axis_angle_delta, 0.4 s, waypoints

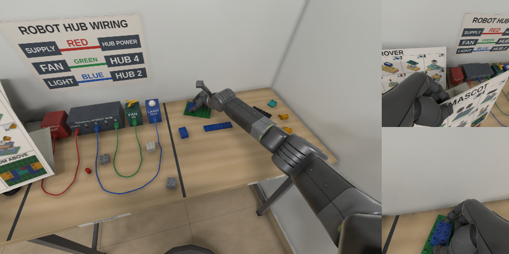R 716 -122 28, 22 59 -78, 94 -35 0, 26, tips 16 19 124, 16 74 125, 7 45 64, -10 43 57, -21 42 52. L 437 580 352, -13 -64 -76, -94 -16 29, 0, tips 16 -41 124, 21 -53 126, 5 -51 124, -12 -48 121, -28 -50 110. Base. Head -9 45. Camera 95 -10 572, 66 -11 -74, -16 -99 1

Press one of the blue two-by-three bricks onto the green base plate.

right position: -0.2 -0.2 -1.6; rotation: -0.52 0.84 -0.16 0.4; gripper: 1.1; thumb: 0.3 4.5 -1.8; index: 0.6 -4.4 -2.0; middle: 0.0 0.0 -0.1; ring: 0.0 -0.1 -0.1; little: 0.0 0.0 -0.1
left rotation: -0.01 1.00 0.01 0.2; thumb: 0.3 -3.8 -2.3; index: -0.3 2.6 -1.4; middle: 0.0 0.9 -0.5; ring: 0.1 0.5 -0.3; little: 0.0 -0.1 0.0
base: 0.0 0.0 0.0
head: 0.1 -0.1
